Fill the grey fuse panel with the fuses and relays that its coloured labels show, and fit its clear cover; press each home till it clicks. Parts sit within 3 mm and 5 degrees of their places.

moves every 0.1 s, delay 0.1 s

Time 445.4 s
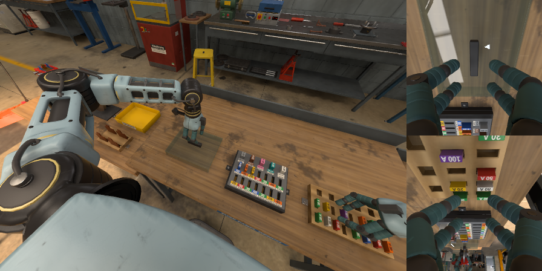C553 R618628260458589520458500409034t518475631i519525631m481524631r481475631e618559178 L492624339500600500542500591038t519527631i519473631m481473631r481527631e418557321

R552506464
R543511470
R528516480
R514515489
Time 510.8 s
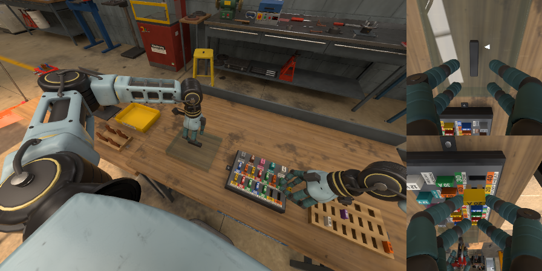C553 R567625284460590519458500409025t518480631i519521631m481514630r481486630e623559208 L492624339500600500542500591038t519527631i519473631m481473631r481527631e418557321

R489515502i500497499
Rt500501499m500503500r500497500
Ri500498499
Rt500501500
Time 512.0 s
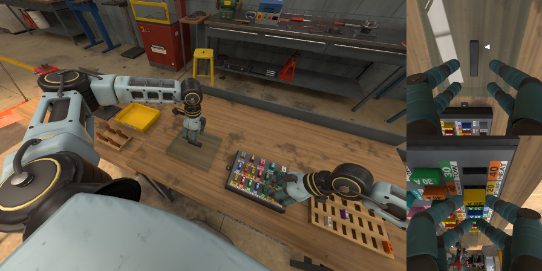C553 R563635285459589519458500409025t518480631i519521631m481511628r481489628e623562212 L492624339500600500542500591038t519527631i519473631m481473631r481527631e418557321

Rt500497500i500503500m500502500r500498500
R500500499t500496500i500504500m500504500r500496500
R500490499t500497500
R503480497t500499500i500501500m500507501r500493501e501490495
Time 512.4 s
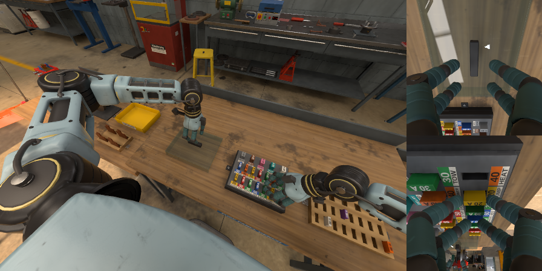C553 R563635285459589519458500409032t518477631i519525631m481513628r481487628e623562212 L492624339500600500542500591038t519527631i519473631m481473631r481527631e418557321

R518478490t500499500m500508502r500492502
R536482481m500508502r500492502
R550489474m500506502r500494502
R556495470m500504501r500496501
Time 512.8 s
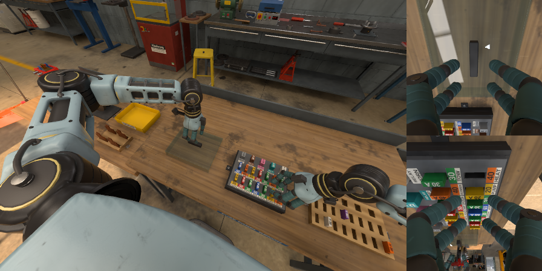C553 R571629281459589519458500409034t518475631i519525631m481521630r481479630e623559200 L492624339500600500542500591038t519527631i519473631m481473631r481527631e418557321

R558499470m500503501r500497501
R558500470
R558500470
R557500470
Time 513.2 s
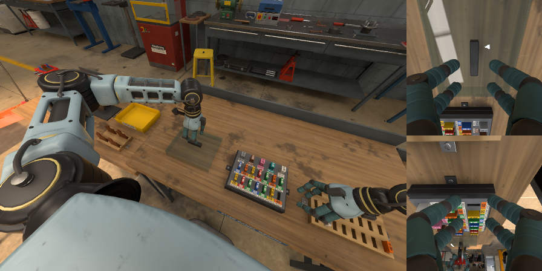C553 R593628270459589519458500409034t518475631i519525631m481524631r481476631e620559185 L492624339500600500542500591038t519527631i519473631m481473631r481527631e418557321

R557500470
R558500470
R558500470
R558500470
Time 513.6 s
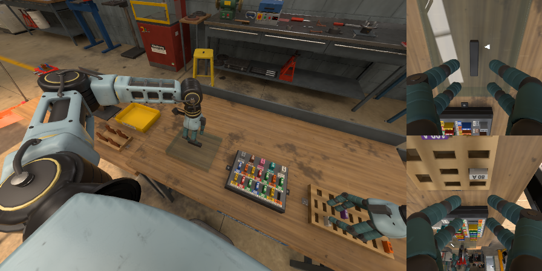C553 R611628261458589520458500409034t518475631i519525631m481525631r481475631e617559177 L492624339500600500542500591038t519527631i519473631m481473631r481527631e418557321

R558500470
R557501470
R555504472
R550509474
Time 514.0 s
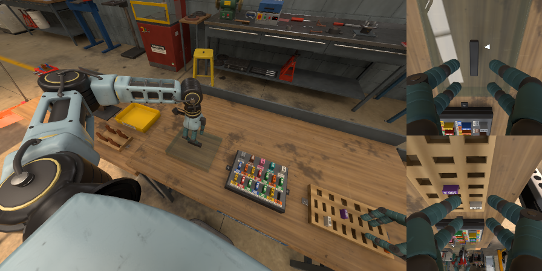C553 R634628249458589519458500409034t518475631i519525631m481525631r481475631e617559176 L492624339500600500542500591038t519527631i519473631m481473631r481527631e418557321

R536514481
R521517489
R508513495
hold
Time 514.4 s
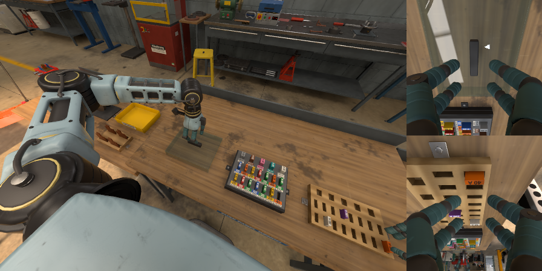C553 R643633245458589519458500409034t518475631i519525631m481525631r481475631e618559180 L492624339500600500542500591038t519527631i519473631m481473631r481527631e418557321

hold
hold
R498506500
R497512500
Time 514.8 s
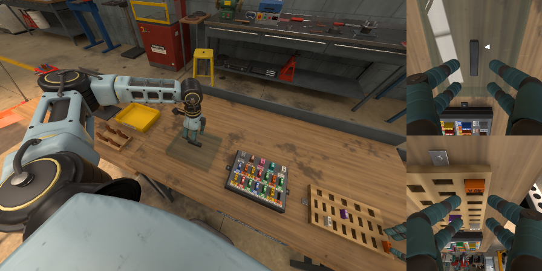C553 R644634244459589519458500409034t518475631i519525631m481525631r481475631e618560180 L492624339500600500542500591038t519527631i519473631m481473631r481527631e418557321

R497516500
R498514500t500504500i500495500m500495500r500505500
R499510500
R499505500m500496500r500504500
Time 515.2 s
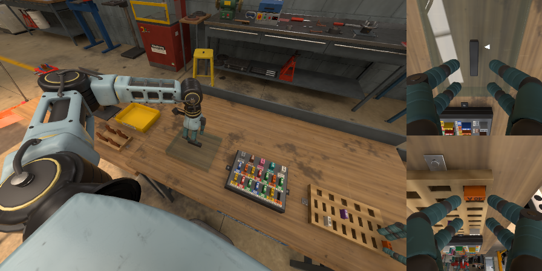C553 R643639244458589519458500409030t518477631i519523631m481523631r481477631e619560181 L492624339500600500542500591038t519527631i519473631m481473631r481527631e418557321

Rt500507499i500489497m500489497r500512497
R499498499t500514495i500478491m500479491r500521491
R499489499t500516494i500474489m500476489r500524489
R498477500t500512495i500480492m500488494r500512494
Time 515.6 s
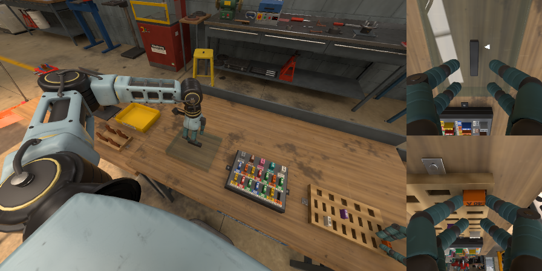C553 R643640245459589519458500409023t518480630i519520630m481508627r481492627e619560181 L492624339500600500542500591038t519527631i519473631m481473631r481527631e418557321

R493462503t500507497i500486495m500500501r500499500
R485454506t500504499i500490497m500505502r500495502
R470462514t500503500i500493498m500507503r500493503
R455476521t500503500i500494499r500494503
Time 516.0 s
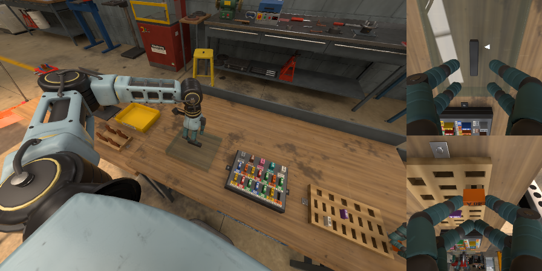C553 R640627246459589519458500409024t518479630i519520630m481508627r481492627e617558176 L492624339500600500542500591038t519527631i519473631m481473631r481527631e418557321

R445489527t500504499
R441496529
R440499529t500506499i500492498m500499500r500501500
R440500528t500505499m500500501r500501500
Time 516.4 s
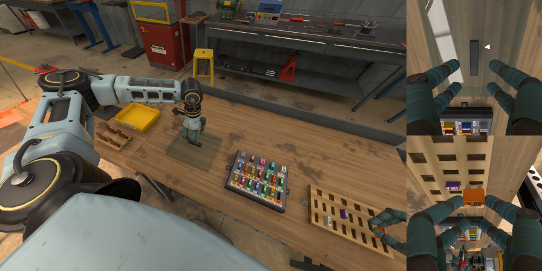C553 R622623256460590519458500409025t518479631i519521631m481513629r481487629e617558176 L492624339500600500542500591038t519527631i519473631m481473631r481527631e418557321

R440500528i500493498
R439500529t500503500i500494499m500502501r500498501
R439500529i500495499m500503501r500497501
R439500529t500502500i500496499m500503501r500496501
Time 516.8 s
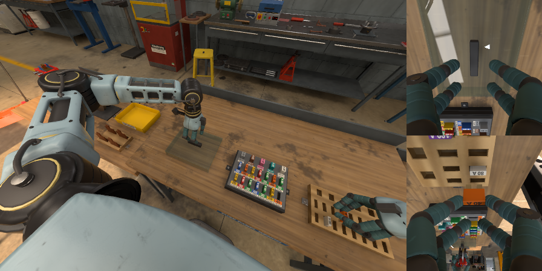C553 R602623266460590519458500409025t518479631i519521631m481513630r481487629e619559182 L492624339500600500542500591038t519527631i519473631m481473631r481527631e418557321

R440500528i500497499m500503501e510503536
R441500528t500502499m500503500r500497500e509503539
R443503527i500498499e507503545
R448508525m500502500r500498500e505506544
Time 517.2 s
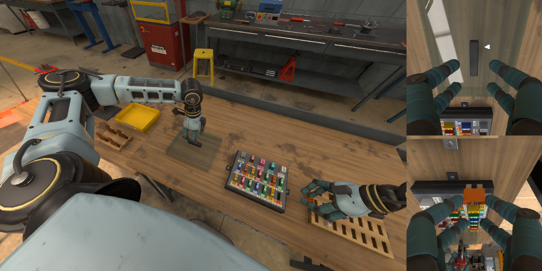C553 R581624276459589519458500409026t518479631i519521631m481517630r481483630e622560195 L492624339500600500542500591038t519527631i519473631m481473631r481527631e418557321

R463514517r500499501e502506535
R479518509t500504499i500493498m500496499r500503500
R491514502t500506498i500489497m500493498r500507498
hold
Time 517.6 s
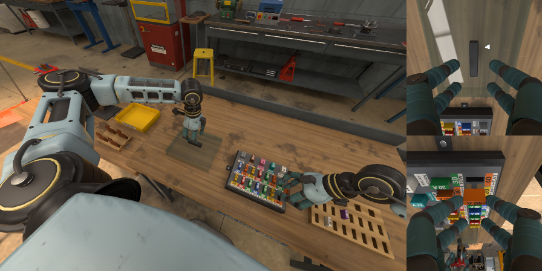C553 R569629282459589519458500409025t518480631i519521631m481515630r481485630e623562203 L492624339500600500542500591038t519527631i519473631m481473631r481527631e418557321

Rt500505499i500492498m500497499r500503499
Rt500503499i500494498m500501500r500499500
Ri500495499m500503501r500497501
R500500500t500502500i500496500m500505502r500496502
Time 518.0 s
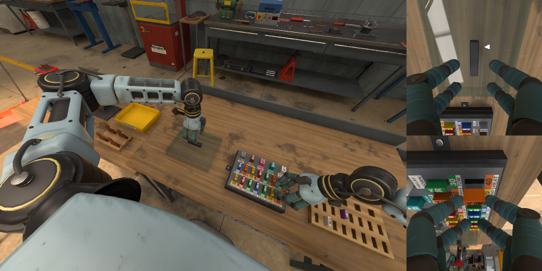C553 R569630282459589519458500409025t518479631i519521631m481512629r481487629e623563204 L492624339500600500542500591038t519527631i519473631m481473631r481527631e418557321

R500505500t500502500i500497500r500496502
R499510500i500496499
R499514499i500497499
R499514499t500501500i500498499r500499500
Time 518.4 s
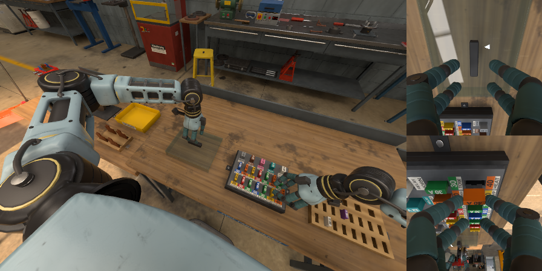C553 R569632282459589519458500409026t518479631i519521631m481516630r481484631e623563205 L492624339500600500542500591038t519527631i519473631m481473631r481527631e418557321

R500511499i500499500r500500499
R500507499t500499500i500501500r500499500
Rt500497500i500503500m500503500r500497500
R500500499t500495500i500504500m500505500r500495500
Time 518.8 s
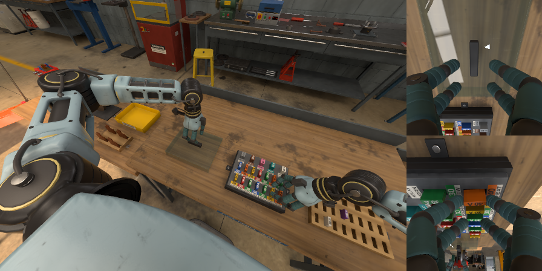C553 R569635282459589519458500409028t518479631i519523632m481517631r481483630e623565205 L492624339500600500542500591038t519527631i519473631m481473631r481527631e418557321

R499492500t500497500r500496500
R499484499i500502500m500505500r500495500
R499480499
R499481499i500499500m500503501r500497501
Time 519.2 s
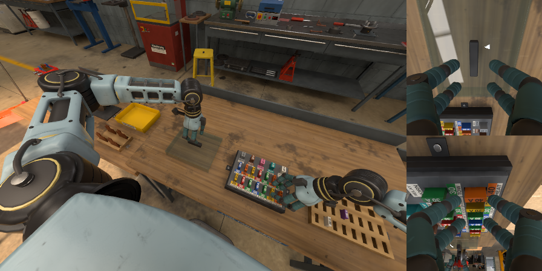C553 R569632282459589519458500409035t518475631i519526632m481523631r481477630e623563204 L492624339500600500542500591038t519527631i519473631m481473631r481527631e418557321

R500487499
R500493499m500502500
Rm500501500r500499500
hold
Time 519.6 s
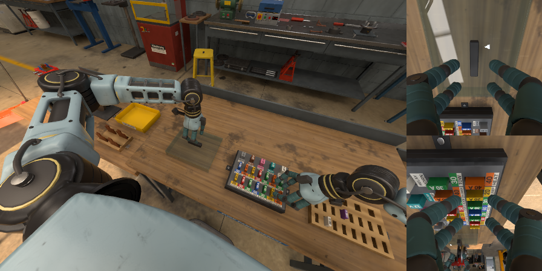C553 R569628282459589519458500409034t518475631i519525632m481525631r481476631e623562204 L492624339500600500542500591038t519527631i519473631m481473631r481527631e418557321

hold
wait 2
Rt500510501i500498502m500497502r500503502
Rt500527501i500494504m500495506r500505506
Rt500545495i500489507m500490507r500510507
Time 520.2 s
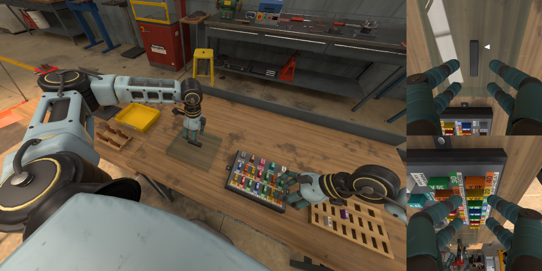C553 R569628282459589519458500409022t518485633i519524633m481523633r481477633e623562204 L492624339500600500542500591038t519527631i519473631m481473631r481527631e418557321

Rt500548487i500488506m500486506r500514506
Rt500535485i500489504m500490503r500510503
Rt500522487
Rt500513491i500490500m500497500r500504500
